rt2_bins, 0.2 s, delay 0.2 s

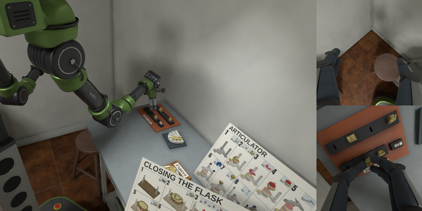R 671 -248 72, 1 -16 -99, -75 -65 10, 5, tips 0 -12 145, 12 12 147, -12 8 146. L 610 416 53, 57 20 -80, 21 -97 -9, 126, tips 0 75 145, 12 -74 147, -12 -74 147. Base. Camera -331 -768 849, 75 36 -56, 48 -87 9

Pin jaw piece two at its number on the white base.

0 126 118 137 100 135 173 252 128 128 128 128 128 128 128 128 128 128 128 128 128 128 128 0 128 128 128 128 128 128 128 128 128 128 128 128
